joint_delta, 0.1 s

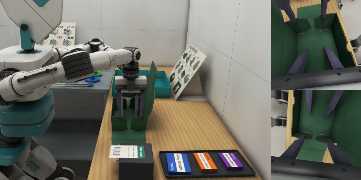R joints 114 23 -106 85 -68 86 -32, 497 -100 85, 2 0 -100, 100 -1 2, 79. L joints 100 31 -108 89 -52 50 -51, 495 -5 19, -3 -62 -79, -100 5 0, 56. Torso joints 238. Camera 432 -1148 564, 7 94 -33, 100 -7 3

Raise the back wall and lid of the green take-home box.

R486495494492500496494485 L491490490496489490503501 T498
